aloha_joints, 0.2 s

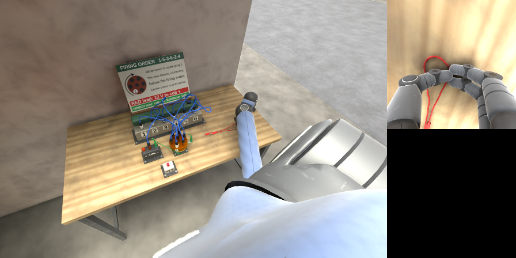R joints 6 17 39 90 30 -108 117, 505 -771 4, -1 1 -100, -99 13 1, 0, tips 0 -8 159, 15 5 160, -15 5 161. Torso joints 938. Base. Head -38 50. Camera 115 -56 899, 50 -40 -77, -62 -78 0
[0.100, 0.289, 0.687, 1.578, 0.524, -1.890, 2.051, 0.00, 0.000, -0.008, 0.159, 0.015, 0.005, 0.160, -0.015, 0.005, 0.161, 0.938, 0.000, 0.000, 0.000, -0.669, 0.869]

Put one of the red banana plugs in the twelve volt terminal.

[0.105, 0.303, 0.726, 1.552, 0.517, -1.878, 2.015, 0.00, 0.000, -0.002, 0.155, 0.015, 0.001, 0.157, -0.015, 0.000, 0.157, 0.938, 0.000, 0.000, 0.000, -0.669, 0.869]
